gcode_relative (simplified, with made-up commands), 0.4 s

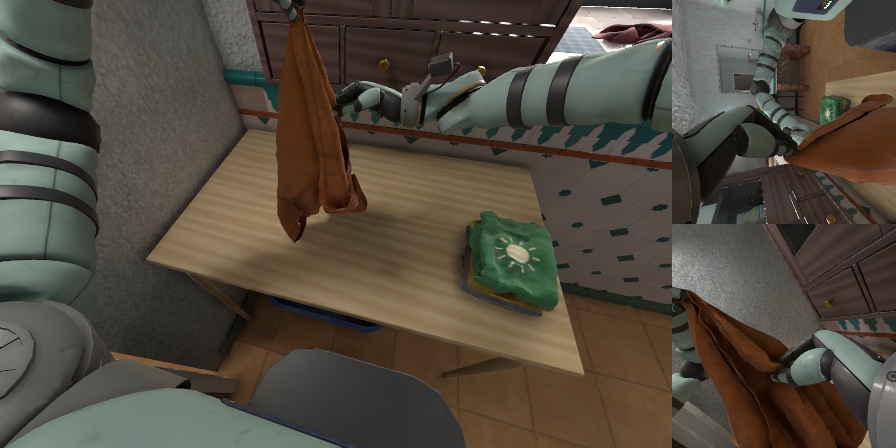R 490 134 1153, -64 76 -14, 76 64 0, 0, tips 14 34 106, 18 45 106, 4 40 106. L 454 163 1292, 53 -32 -79, 42 90 -9, 0, tips 10 -39 104, 19 -42 106, 3 -42 107. Base. Head 15 48. Camera 129 22 1369, 55 17 -81, 26 -97 -3

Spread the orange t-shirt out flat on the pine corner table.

T1 G91 G1 X4.2 Y-10.1 Z6.0 A-0.9 B-0.7 C-2.5 S0.0
